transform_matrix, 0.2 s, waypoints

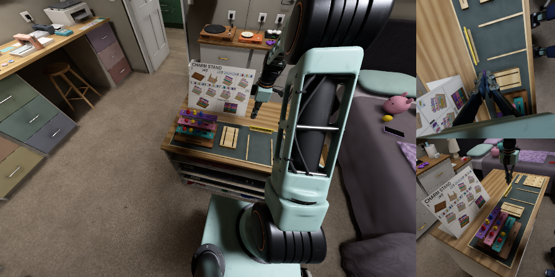R 558 34 187, 0 -1 -100, -100 0 0, 3. Base. Camera -11 151 731, 54 13 -83, 23 -97 0
matrix: -0.003 -1.000 0.004 0.558 -1.000 0.003 -0.006 0.034 0.006 -0.004 -1.000 0.187; gripper: 0.003
base: 0.000 0.000 0.000

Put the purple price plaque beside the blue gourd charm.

matrix: 0.005 -1.000 0.003 0.552 -1.000 -0.005 -0.003 0.133 0.003 -0.003 -1.000 0.190; gripper: 0.000
